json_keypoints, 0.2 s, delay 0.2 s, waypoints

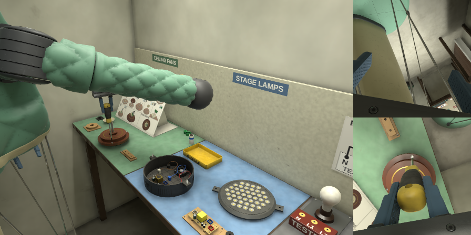R 519 -20 221, -2 -2 -100, -85 53 0, 31. L 244 278 -8, -16 -65 -74, 51 -70 50, 110. Base. Camera -295 -895 679, 79 46 -41, 50 -87 -2
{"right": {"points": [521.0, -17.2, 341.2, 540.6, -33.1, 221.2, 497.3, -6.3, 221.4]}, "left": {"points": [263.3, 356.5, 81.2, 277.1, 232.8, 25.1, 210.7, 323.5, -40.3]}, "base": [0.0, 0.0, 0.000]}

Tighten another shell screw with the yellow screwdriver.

{"right": {"points": [521.5, -17.4, 353.9, 537.2, -31.1, 233.9, 501.7, -9.1, 234.0]}, "left": {"points": [263.8, 356.3, 80.9, 277.6, 232.7, 24.9, 211.2, 323.3, -40.6]}, "base": [0.2, 0.4, 0.000]}
